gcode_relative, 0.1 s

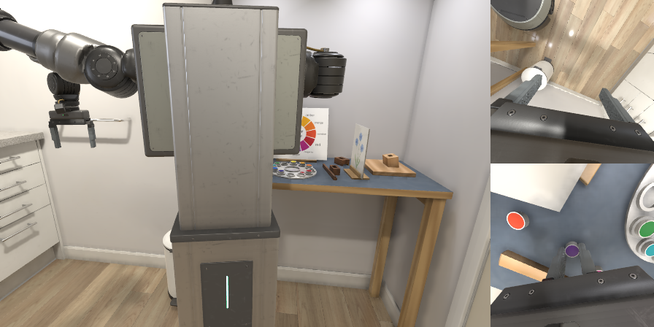R 584 -164 841, 0 0 -100, -81 -58 1, 25. L 343 533 974, 0 0 -100, 0 100 0, 110. Base. Camera -603 3 1170, 95 -9 -28, -9 -100 0

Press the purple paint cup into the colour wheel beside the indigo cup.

T1 G91 G1 X-2.5 Y-1.3 Z5.0 A0.0 B0.0 C-0.5 S13.9
